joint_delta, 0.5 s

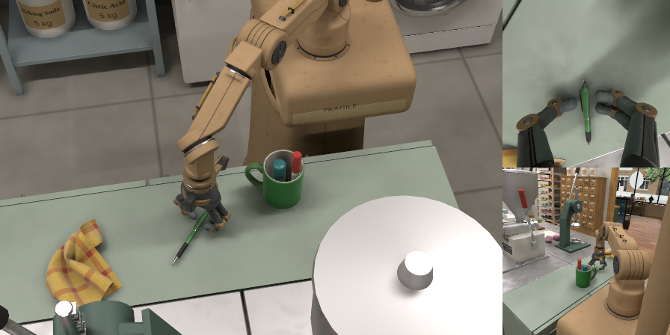R joints 43 75 44 -18 67 -115, 384 -303 1, 6 -4 -100, 61 79 1, 21, tips 0 -18 108, 10 17 109, -10 17 109. Torso joints 531. Camera 1200 -328 1295, -58 9 -81, 16 99 -1

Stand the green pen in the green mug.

R501498511504490497492t500505500i500496500m500495500
